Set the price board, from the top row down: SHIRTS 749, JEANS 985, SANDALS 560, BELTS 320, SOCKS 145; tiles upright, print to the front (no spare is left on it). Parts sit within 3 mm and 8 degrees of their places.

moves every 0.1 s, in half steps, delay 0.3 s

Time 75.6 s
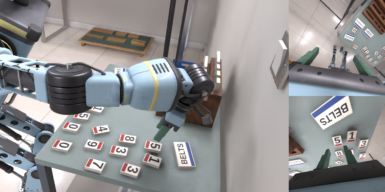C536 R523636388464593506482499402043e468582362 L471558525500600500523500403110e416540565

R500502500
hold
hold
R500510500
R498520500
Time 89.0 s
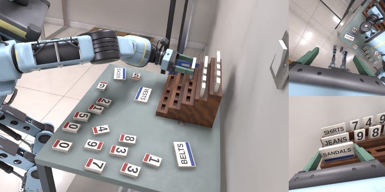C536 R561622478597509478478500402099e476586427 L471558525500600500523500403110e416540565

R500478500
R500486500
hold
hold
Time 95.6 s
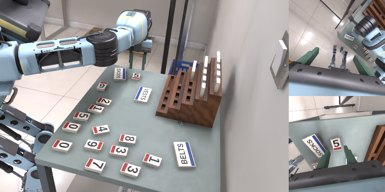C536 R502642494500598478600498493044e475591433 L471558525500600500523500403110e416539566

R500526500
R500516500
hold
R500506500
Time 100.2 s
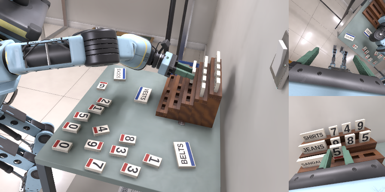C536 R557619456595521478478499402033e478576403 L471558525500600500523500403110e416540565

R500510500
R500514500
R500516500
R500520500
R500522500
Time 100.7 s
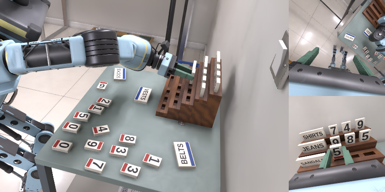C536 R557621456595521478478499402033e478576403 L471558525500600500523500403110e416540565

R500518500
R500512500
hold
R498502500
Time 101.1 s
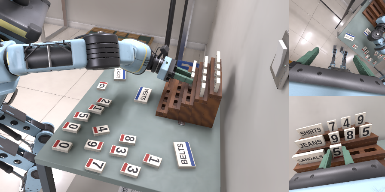C536 R557625456595521478478499402033e479579404 L471558525500600500523500403110e416540566

hold
R500500500
R500500500500500500510
hold
hold
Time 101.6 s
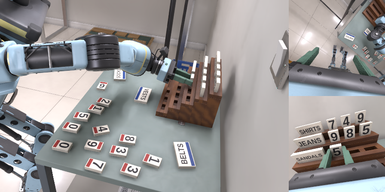C536 R557626457595521478478499402033e479580404 L471558525500600500523500403110e416540566

hold
R498500500
R488494503
R476486506504500500500
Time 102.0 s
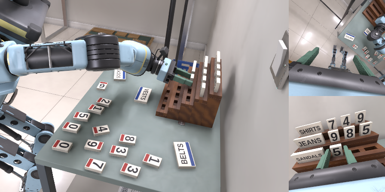C536 R557626457595521478478499402043e479580404 L471558525500600500523500403110e416540565

R451480508517498507500
R427480510533500515500
R406486510556504527500e491478441
R391496511575508538500e490490425
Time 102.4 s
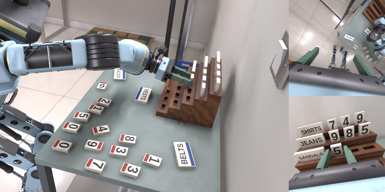C536 R553624457595522479478502402043e478577401 L471558525500600500523500403110e416540565

R378506510580514544500e490506429
R372512511574518548500
R367516513570524550500
R367520515565528553500
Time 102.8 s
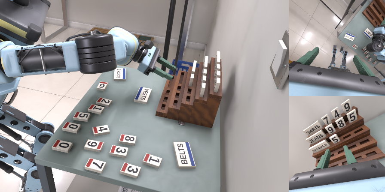C536 R531622460587549493470540413043e476576387 L471558525500600500523500403110e416540565

R367526515559532559500e497532466
R367528515555538564500e498532474
R371532517550544568500e498536478
R381536516544544575500e496546476
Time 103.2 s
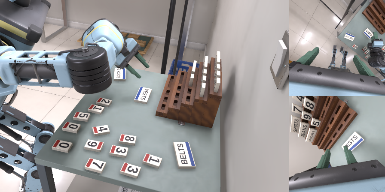C536 R506625462566574510442559444043e475580379 L471558525500600500523500403110e416540565

R407528514536542569500
R433528510525536560500
R456526508516526543500
R478524504508514525500
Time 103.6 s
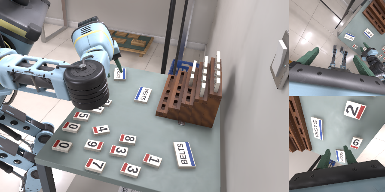C536 R478632465529591528407534488043e474588373 L471558525500600500523500403110e416539566

R490516501
R496508500500502504500
hold
hold
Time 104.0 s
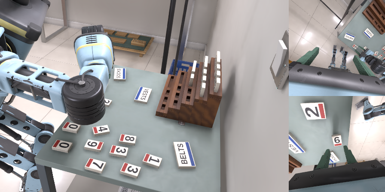C536 R468637467505593537401502510043e473596370 L471558525500600500523500403110e416539566

hold
R500510500500502500500
R500520500
R500530500500504500500
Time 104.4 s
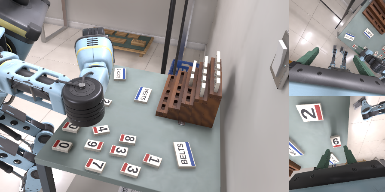C536 R467638467504593537401500511043e473597370 L471558525500600500523500403110e416539566

R500536500498504500500
R500538500
R502534500
R500524500
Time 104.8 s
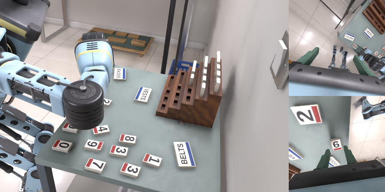C536 R467643467505593537401500513043e473599370 L471558525500600500523500403110e416539566

R500512500
R500506500
hold
R500500500
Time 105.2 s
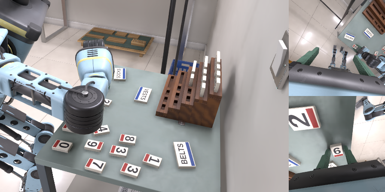C536 R467650467505593536401500514043e473603370 L471558525500600500523500403110e416539566

hold
R500500500500500500460
R500500500500500500460
R500500500500500500460
R500500500500500500490
R500498500500500500490
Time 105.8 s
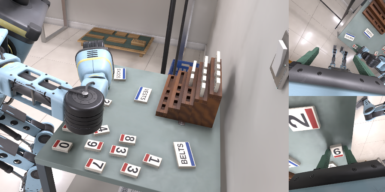C536 R467650467505593536401500514035e473603370 L471558525500600500523500403110e416539566

R500486500500500500490
R504472500500498496500
R527456492495488482500e504460502
R555446483487476465500
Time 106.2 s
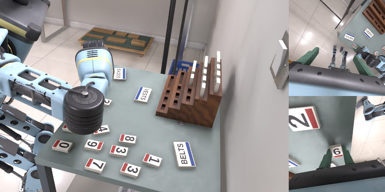C536 R467650467505593536401500514033e473603370 L471558525500600500523500403110e416539566

R584442473476462448500
R608444467467454439500
R622448466461454439500e498450504
R627452463457458443500e496450502
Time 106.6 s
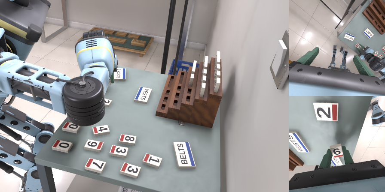C536 R479638463522593529403525494033e473593370 L471558525500600500523500403110e416540565

R629452463454462450500
R632454465450464452500
R632462467444466454500
R632464467440468455500e504476522
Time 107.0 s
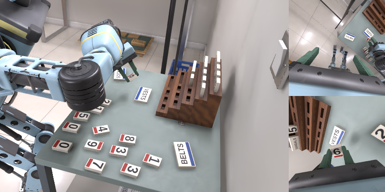C536 R503628456550585515426551457033e473585370 L471558525500600500523500403110e416540565

R626470470434470457500e507476534
R620476472428474460500e509480541
R601488480429480464500e510484545
R577500484437484471500
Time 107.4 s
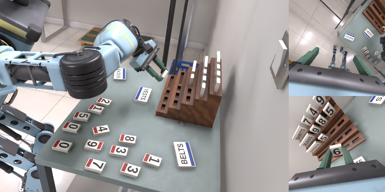C536 R535618448577563495462539416033e474578376 L471558525500600500523500403110e416540565

R551510490456490482500
R532514493475496490500
R514514499
R504510500498500498500
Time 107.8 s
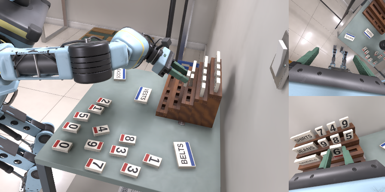C536 R551617445589542482477506403033e475576383 L471558525500600500523500403110e416540565

hold
hold
hold
R500506500
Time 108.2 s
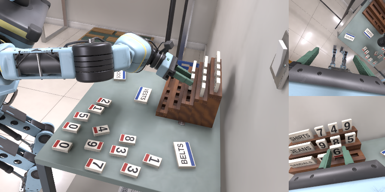C536 R554619444591537480478499402033e476577386 L471558525500600500523500403110e416540565

R500512500502500500500
R500516500
R500518500
R500522500
R500522500
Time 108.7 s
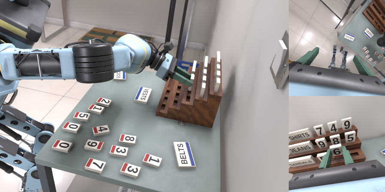C536 R554621444591537480478500402033e477578386 L471558525500600500523500403110e416540565

R500518500
R500512500
hold
hold
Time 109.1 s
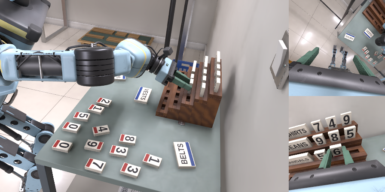C536 R554625444591537480478500402033e477580386 L471558525500600500523500403110e416540565

hold
hold
R500502500500500500510
hold
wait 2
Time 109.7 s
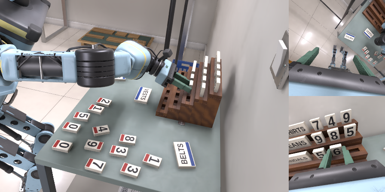C536 R554626444591537480478500402033e477581386 L471558525500600500523500403110e416540565

R492496501
R482490503
R462484499500500506500
R437480485503500518500e485468463
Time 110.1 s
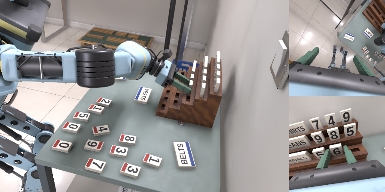C536 R554627444591537480478500402043e477581386 L471558525500600500523500403110e416540565

R413482465507500532500
R393490443508500548500
R384500427509500555500
R381506424511500555500e448488402
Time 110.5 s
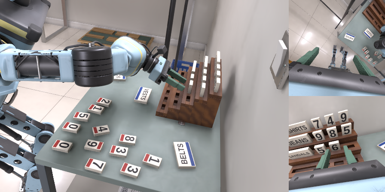C536 R543623442587546481479500402043e474576378 L471558525500600500523500403110e416540565

R379510420510500553500e442498404
R379512418508500551500e436506405
R379514416508500549500
R379516416508500549500
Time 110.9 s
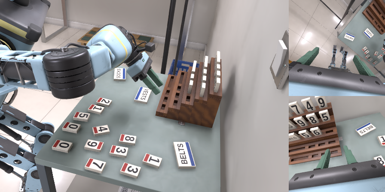C536 R521623429566573484479499402043e466573362 L471558525500600500523500403110e416540565

R379518416508498549500
R381518416510498549500
R383522415510500553500
R383526415511498557500
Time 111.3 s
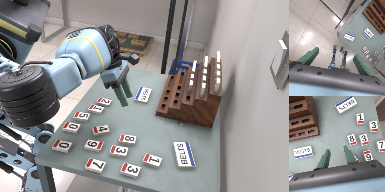C536 R491626408531595491480497402043e446580337 L471558525500600500523500403110e416540565

R391528423511498559500
R408530433511498557500
R434528449510498547500
R461526471506500530500
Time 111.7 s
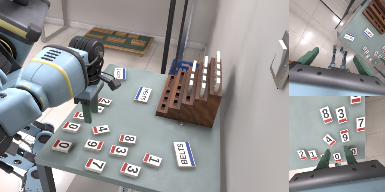C536 R468630392497600498482498402043e431589327 L471558525500600500523500403110e416540565

R483520485501500514500
R496512494
hold
R500502500500500500500
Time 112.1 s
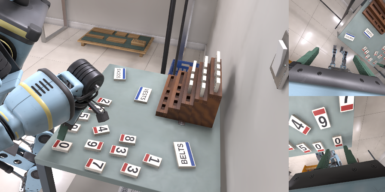C536 R453637381464593505484499401043e419595323 L471558525500600500523500403110e416540565

hold
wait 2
R500510500
R500520498
R500530498500502500500
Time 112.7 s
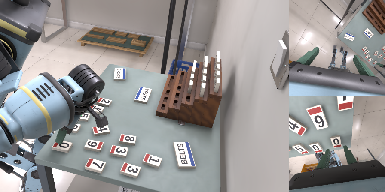C536 R453638380463593505484499401043e419596322 L471558525500600500523500403110e416540565

R500536498
R500536500
R500534500
R500524500
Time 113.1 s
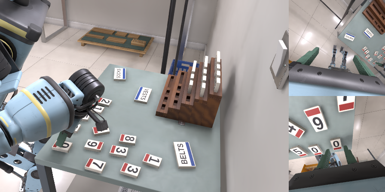C536 R452643380463593505483499401043e418596322 L471558525500600500523500403110e416540565

R500514500
hold
hold
R500500500500500500460
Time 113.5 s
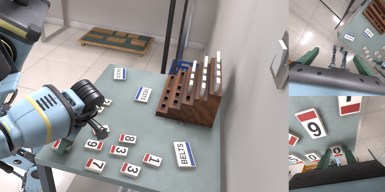C536 R452650380463593505483499401043e418597322 L471558525500600500523500403110e416540565

R500500500500500500460
R500500500500500500461
hold
R500498500
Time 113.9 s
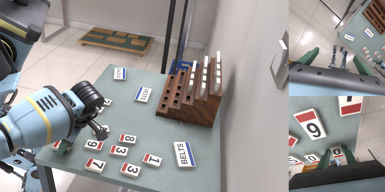C536 R452650380463593505483499401034e418597322 L471558525500600500523500403110e416540565

R500488500
R504474504500500498500
R527458516497500486500
R555446530494500472500
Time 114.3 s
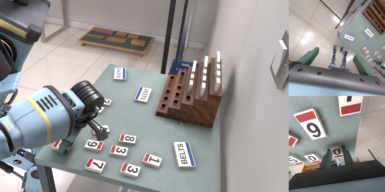C536 R452650380463593505483499401033e418597322 L471558525500600500523500403110e416540565

R584446545490502457500
R607448559490502447500e573462532
R618452565490502447500e580452542
R622456566490502447500e580454548
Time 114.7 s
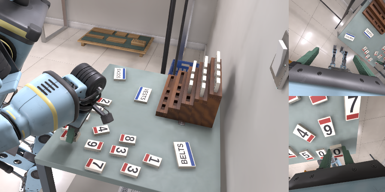C536 R461640385477597502483498402033e422595324 L471558525500600500523500403110e416540565

R622460564490502451500e577458554
R624462566492500452500e573462560
R624466564492500452500e567470563
R624468564492500452500e564474567
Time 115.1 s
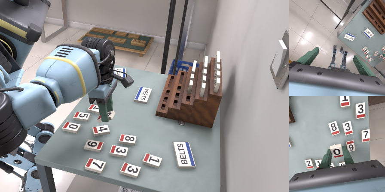C536 R487629399517598493480497402033e440585332 L471558525500600500523500403110e416540565

R624472564492500451500e560480571
R626476564490502449500e556486572
R626478562489502445500e555496578
R621482560489500443500e548504574
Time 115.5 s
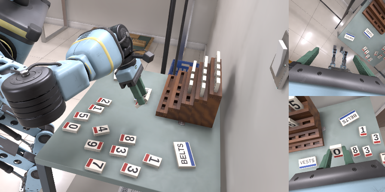C536 R514621413550586488479498402033e455578346 L471558525500600500523500403110e416540565

R602494548489500445500e542516569
R581502535490500451500e533522555
R554510522493498466500
R531514509497500482500
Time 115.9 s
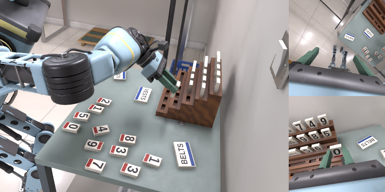C536 R541617427580557482478499402033e467576363 L471558525500600500523500403110e416540565

R516514501497500492500
R504510498
hold
R500502498
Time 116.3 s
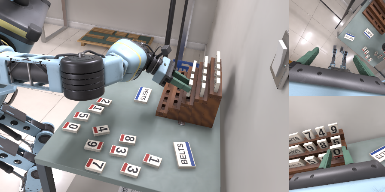C536 R551619432590538480479500402033e473581372 L471558525500600500523500403110e416540565

hold
hold
R500504498
R500508498
R500514498
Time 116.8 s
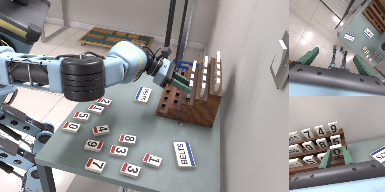C536 R551619432591538480479500402033e473581372 L471558525500600500523500403110e416540565

R500516500
R500520500
R500522500
R500518500
